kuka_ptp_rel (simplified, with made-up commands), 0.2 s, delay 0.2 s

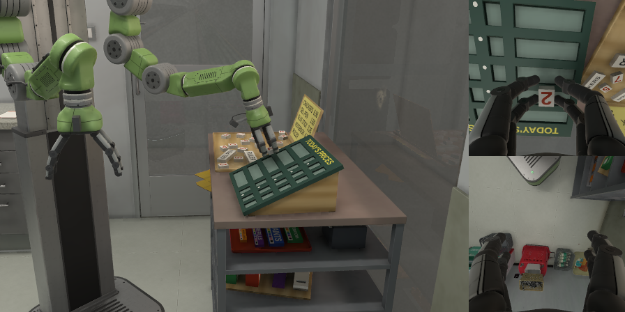R joints 4 -15 75 54 118 150 61, 494 -229 210, 0 0 -100, 61 80 0, 126, tips 18 -74 147, 18 74 147, -18 74 147, -18 -74 147. L joints 18 -13 58 57 136 105 91, 524 391 125, 19 26 -95, -80 60 0, 23, tips 18 19 147, 18 -19 147, -18 -20 147, -18 20 146. Torso joints 843. Base. Camera 1389 -689 565, -65 69 -32, 73 69 1

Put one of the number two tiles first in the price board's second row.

R: PTP_REL {A1 -0.01, A2 -0.11, A3 0.08, A4 0.06, A5 -0.03, A6 0.03, A7 -0.02}
L: PTP_REL {A1 -3.21, A2 7.51, A3 -4.68, A4 -4.61, A5 -0.89, A6 -2.64, A7 4.13}
L: GRIP(22.4)
L: SET_middle({middle_x 0.0, middle_y 1.2, middle_z -0.5})
